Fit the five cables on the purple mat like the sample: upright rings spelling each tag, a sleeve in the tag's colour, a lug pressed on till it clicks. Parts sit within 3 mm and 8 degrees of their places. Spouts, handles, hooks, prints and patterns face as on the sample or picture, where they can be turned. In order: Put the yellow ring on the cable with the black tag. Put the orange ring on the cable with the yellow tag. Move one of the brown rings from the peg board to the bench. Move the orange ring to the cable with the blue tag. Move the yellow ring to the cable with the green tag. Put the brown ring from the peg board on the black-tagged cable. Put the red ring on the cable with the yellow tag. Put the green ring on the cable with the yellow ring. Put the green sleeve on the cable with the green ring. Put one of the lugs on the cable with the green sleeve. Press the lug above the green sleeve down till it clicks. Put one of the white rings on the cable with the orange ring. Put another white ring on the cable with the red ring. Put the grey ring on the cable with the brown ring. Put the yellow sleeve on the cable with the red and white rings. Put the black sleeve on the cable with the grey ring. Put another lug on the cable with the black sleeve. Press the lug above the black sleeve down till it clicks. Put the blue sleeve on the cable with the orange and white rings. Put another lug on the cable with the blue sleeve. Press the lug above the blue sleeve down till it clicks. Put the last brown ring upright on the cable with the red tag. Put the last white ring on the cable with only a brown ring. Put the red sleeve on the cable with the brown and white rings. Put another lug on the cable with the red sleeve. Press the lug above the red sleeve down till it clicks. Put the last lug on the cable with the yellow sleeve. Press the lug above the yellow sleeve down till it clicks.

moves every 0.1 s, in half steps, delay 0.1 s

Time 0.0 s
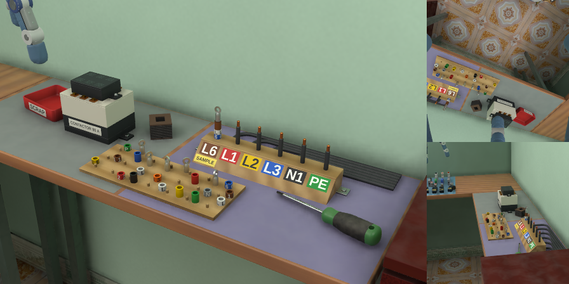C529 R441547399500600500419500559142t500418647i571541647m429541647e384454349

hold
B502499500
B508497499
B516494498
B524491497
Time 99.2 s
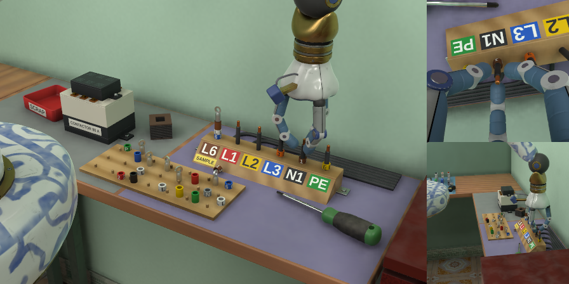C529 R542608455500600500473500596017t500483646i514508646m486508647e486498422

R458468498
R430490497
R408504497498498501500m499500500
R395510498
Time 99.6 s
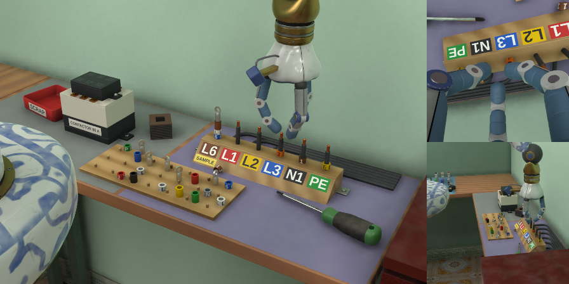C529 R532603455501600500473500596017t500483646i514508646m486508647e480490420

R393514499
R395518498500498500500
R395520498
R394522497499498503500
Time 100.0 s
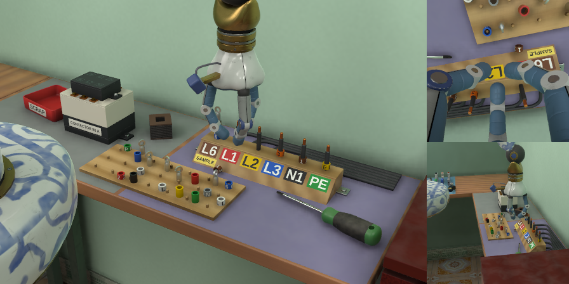C529 R510606454501600500471500596018t500483646i514508646m485508647e470482421

R395522498499498503500
R396524497
R396524497500498500500
R396526497
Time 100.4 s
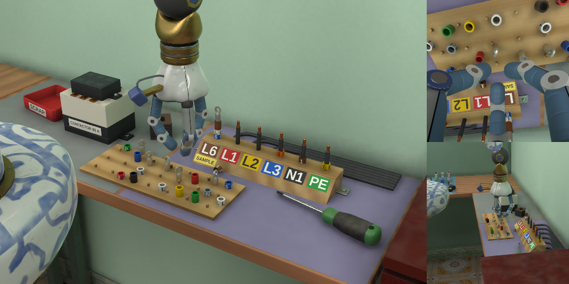C529 R488611454500600500470500595018t500483646i514508646m485508647e462478424

R397528499498498501500
R409528499
R430526497501498502500
R456520497
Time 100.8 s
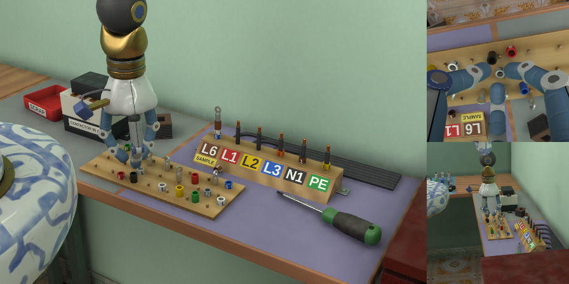C529 R468617453501600499469501595018t500483646i514508646m485508647e452478429

R480510498
hold
R500498500
hold
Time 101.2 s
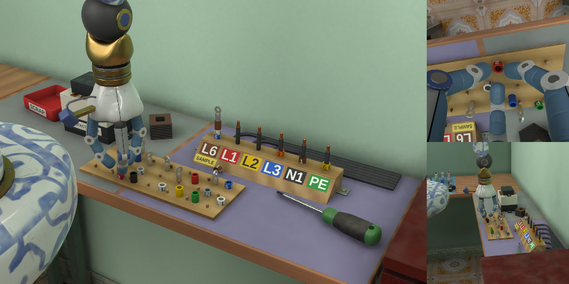C529 R464619453500600500469500595018t500483646i514508646m485508647e451479431

R500504500
R501516502500502500500
R501522502500504500500
R498522501
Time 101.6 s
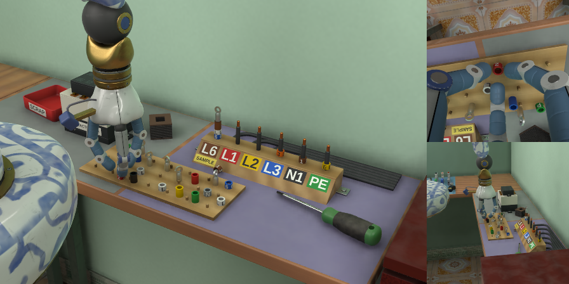C529 R464621453500600500470500595018t500483646i514508646m485508647e451480432

R500514500
R500506500
hold
hold
Rt500505500i496498500m505498500
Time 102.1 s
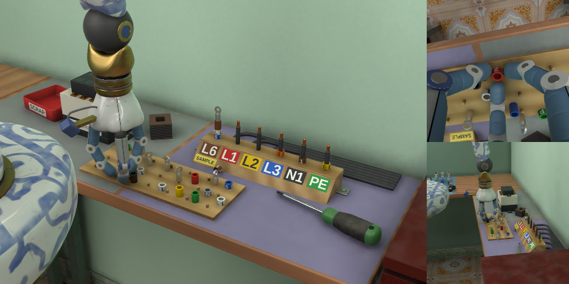C529 R464623453500600500470500595018t500483646i514508646m485508647e453483434

hold
Ri496498500m505498500
Rt500505500i496497500m505497500
Rt500501500i499499499m502499499
Rt500500499
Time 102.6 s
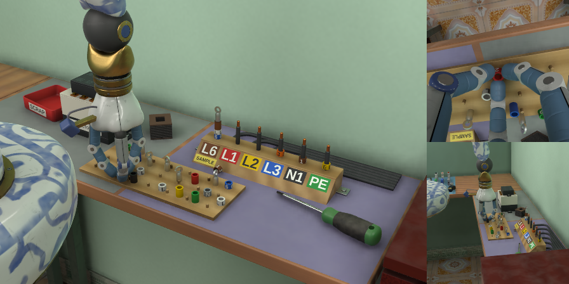C529 R464623453500600500470500595010t500488647i511507647m489507648e453483434

hold
R500498500m501499499
R500492500
R500488500
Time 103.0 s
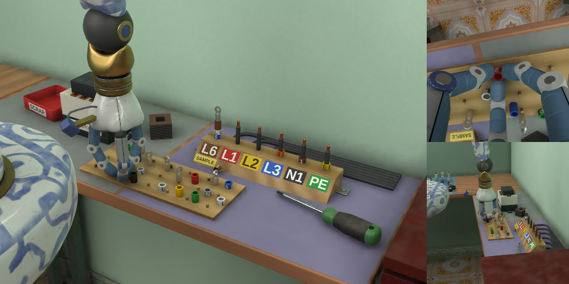C529 R464623453500600500470500595011t500486646i512507646m489507647e453483433

R503478501
R508464502
R529452505e487470475
R560448512500502500500e500476474
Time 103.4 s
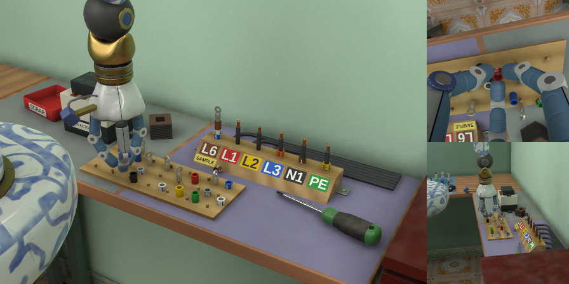C529 R465617453500600500470500595011t500486646i512507646m489506647e451479431

R586452519500504500500e520486475
R601462521
R604470522499504498500
R604476522500506500500
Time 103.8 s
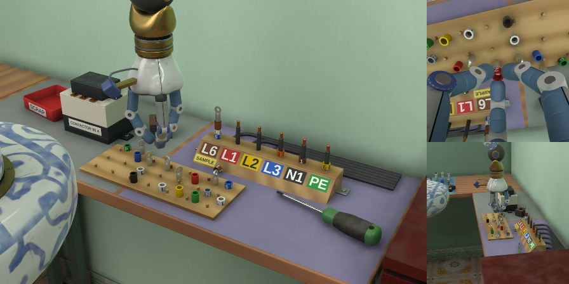C529 R483608457500600500472500596011t500486646i512507646m489506647e454476426

R604480522500504500500
R607482522500504500500
R607486522499504498500
R607488522499504498500
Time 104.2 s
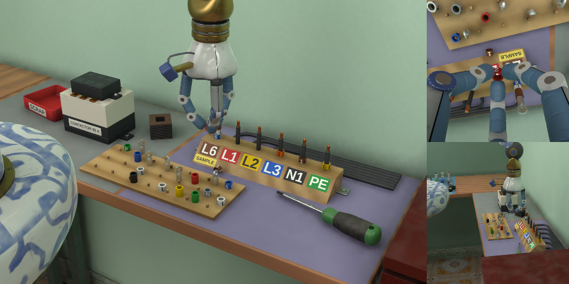C529 R505604462499600500476500597011t500486646i512507646m489506647e464480425

R596494520502504499500
R573502515
R546506509
R519502504
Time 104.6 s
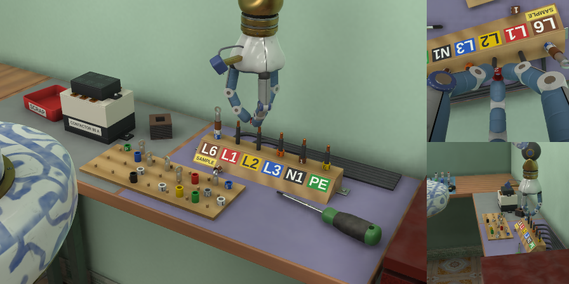C529 R523603466499600500478500597011t500486646i512507646m489506647e473489427

hold
hold
R500500500
R500504500
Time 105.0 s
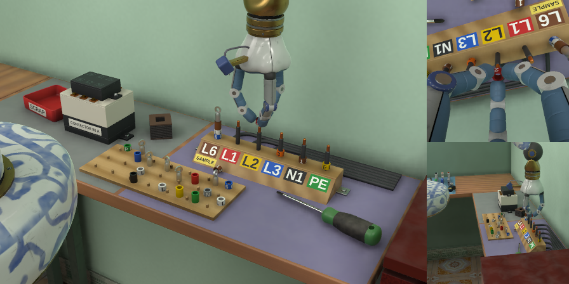C529 R524603466500600500478500597011t500486646i512507646m489506647e474490427

R500508500
R500512500500498500500
R500512500
R500510500
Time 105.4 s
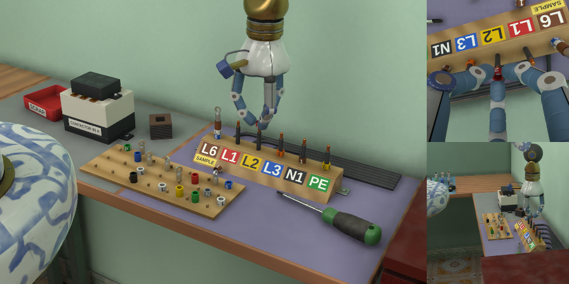C529 R524605466500600500477500597011t500486646i512507646m489506647e475491427

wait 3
Rt500504498i496498498m505497497
Rt500508497i491495496m509494495
Rt500511495i487493493m513492492
R500502500
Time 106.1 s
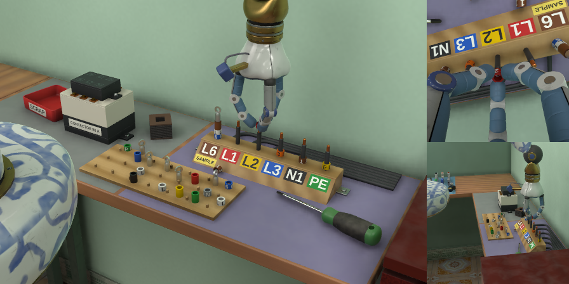C529 R524606466500600500477500597008t500488646i511506646m490506646e475491428

R500508500500498500500i488493493
R500518500500496500500
R500530500500496500500
R500536500500496500500
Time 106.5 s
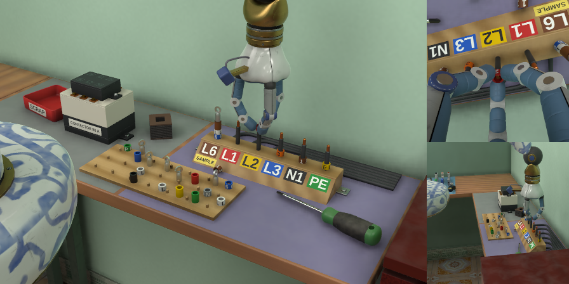C529 R524608466500600500475500597007t500488646i510506646m490506646e476492428

R498538501500496500500
R498536501500496500500
R500530500
R500522500
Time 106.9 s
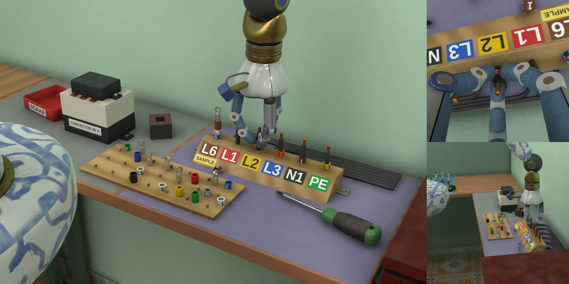C529 R524615466500600500473500596007t500488646i510506646m490505646e478496429

R500514500
hold
hold
R498500501t500507497i491495495m509495495
R498496501t500502499i497498499m503498499
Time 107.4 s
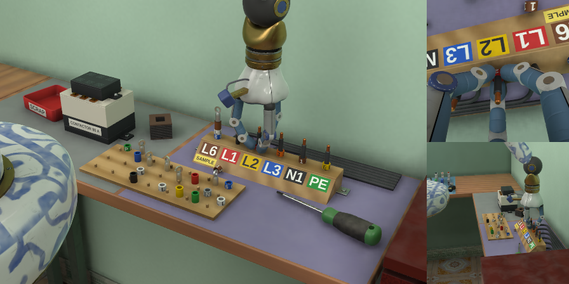C529 R524617466500600500473500596007t500488646i510506646m490505646e479498430

Rt500499500i501500500m499500500
Ri501501500m499501500
Rt500499499i502501499m499501499
Rt500499499m499501499
R500494500i501501500
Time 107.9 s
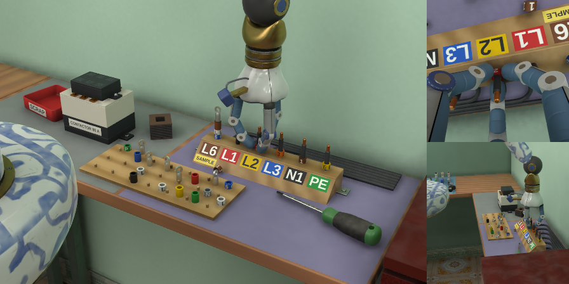C529 R524616466500600500473500596012t500485646i512507646m488507646e478498430

R499472498t500499500
R499444498
R494414502i501501501m499501501
R483402504500502500500t500499501m498501501e459442484
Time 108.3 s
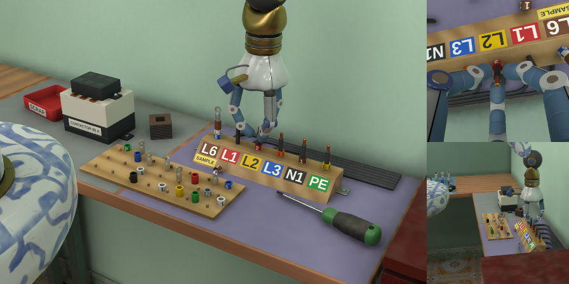C529 R524609466500600500473500596014t500485646i513507646m487507646e477494428

R452418510500506500500i501501501
R420450516498508501500i501501500m499501500
R398484522498508501500t500499500m499501500
R391510522498508501500
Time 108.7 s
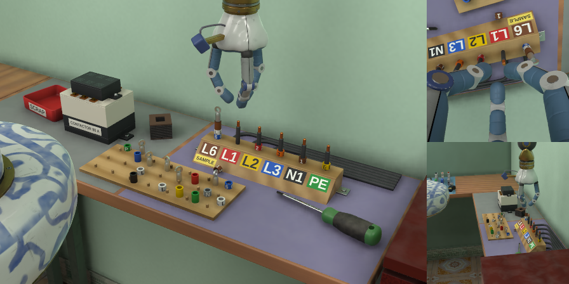C529 R512594469500600500477500597017t500484647i514508647m486508646e467482425

R388530522500510500500
R391540522500510500500
R392548521500510500500
R397554521498510501500
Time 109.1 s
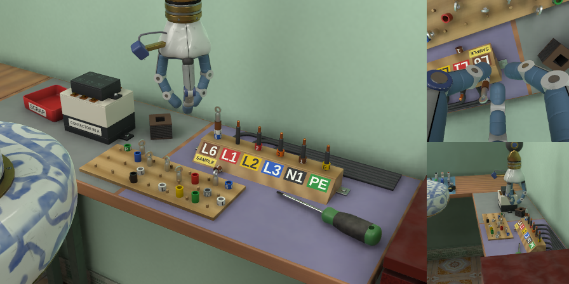C529 R489601473501600500483500599018t500483646i514509646m485508646e455479429

R400558521499510503500
R406562520501508502500
R424558515
R447550510500504500500
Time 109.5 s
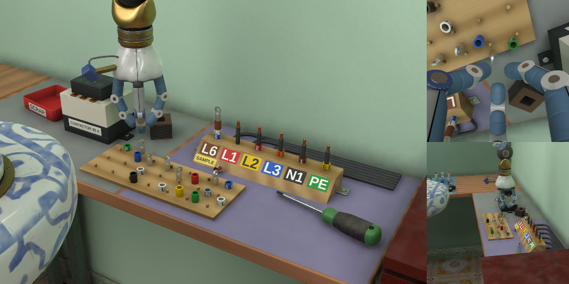C529 R469613477500600500490500599018t500483646i514509646m485509646e446483436

R474530504
R491512501
hold
hold
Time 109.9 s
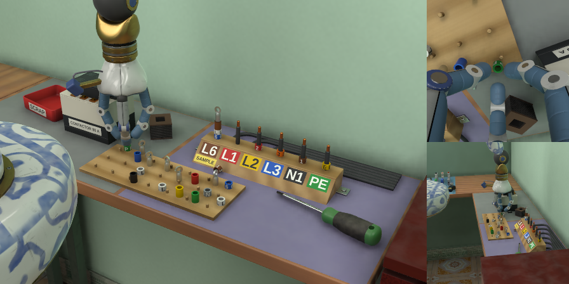C529 R464619478500600500491500600018t500483646i515508646m485509646e443487440

R500498500i501500500
hold
R500498500
R500498500
hold
R500498500
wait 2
R500510500
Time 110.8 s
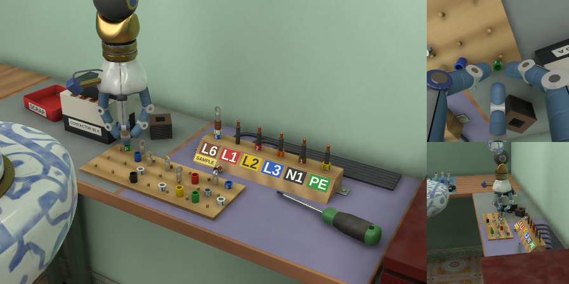C529 R464618478500600500491500600018t500483646i515508646m485509646e443487440

R500520500
R500524500
R500520500i499500500
R500512500
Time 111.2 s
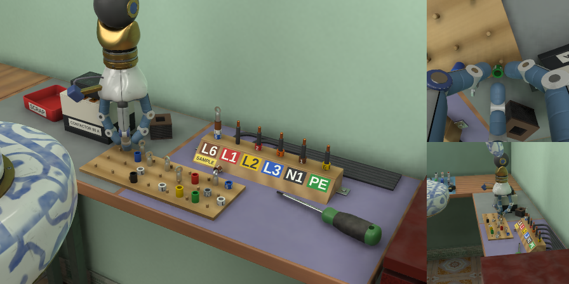C529 R464622478500600500491500600018t500483646i515508646m485509646e444489442

hold
hold
Ri500501500
hold
hold
R500502500
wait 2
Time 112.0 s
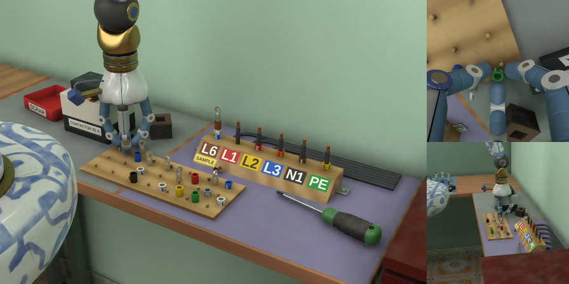C529 R464623478500600500491500600018t500483646i515509646m485509646e445490442

hold
Rt500505500i496498500m504498500
hold
Rt500505500i496498500
Rt500505500i496498500m504498500
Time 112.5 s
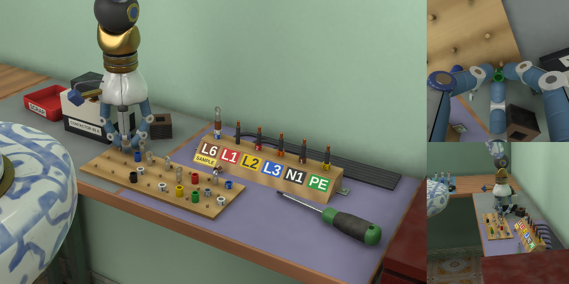C529 R464623478500600500491500600012t500487647i513507647m488507647e445490442

Rt500501499i499499499m501499499
Rt500500499
R500498500
R500496500
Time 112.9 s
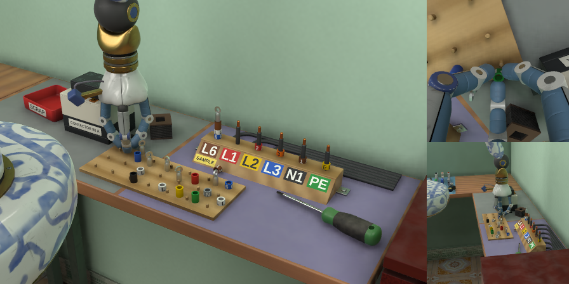C529 R464623478500600500491500600011t500487646i512507646m488507646e445490442

R500492500i499500500
R500490500
R503476498500498500500
R511458495500496500500m501500500
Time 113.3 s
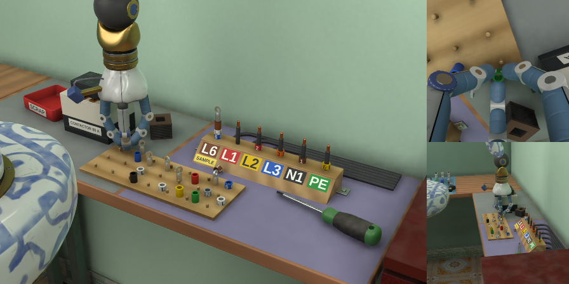C529 R464622478500600500491500600011t500487646i512507647m488507646e444490442

R530444491500488500500e504464469
R555438482500474500500e522462460
R577444475500464500500e541468457
R588454470500462500500e552478459
